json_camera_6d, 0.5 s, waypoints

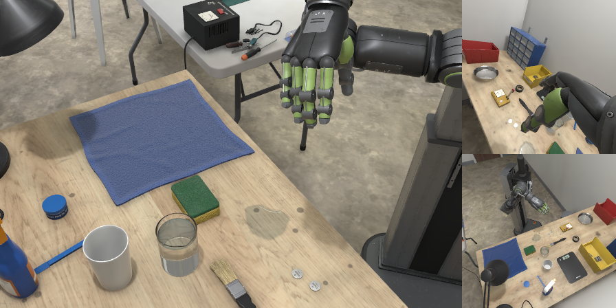R 142 -74 676, 22 87 44, -54 49 -69, 83, tips 16 -2 113, 25 100 110, 7 102 114, -11 102 110, -29 98 91. Camera 1652, 0 -72 -69
{"arm": {"position": [0.142, -0.074, 0.676], "rotation": [0.812, 0.088, -0.577, -0.541, 0.488, -0.685], "gripper": 0.083, "thumb": [0.016, -0.002, 0.113], "index": [0.025, 0.100, 0.110], "middle": [0.007, 0.102, 0.114], "ring": [-0.011, 0.102, 0.110], "little": [-0.029, 0.098, 0.091]}}

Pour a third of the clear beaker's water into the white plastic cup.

{"arm": {"position": [0.046, -0.027, 0.734], "rotation": [0.593, -0.033, -0.804, -0.747, 0.351, -0.565], "gripper": 0.083, "thumb": [0.016, -0.002, 0.113], "index": [0.025, 0.100, 0.110], "middle": [0.007, 0.102, 0.114], "ring": [-0.011, 0.102, 0.110], "little": [-0.029, 0.098, 0.091]}}
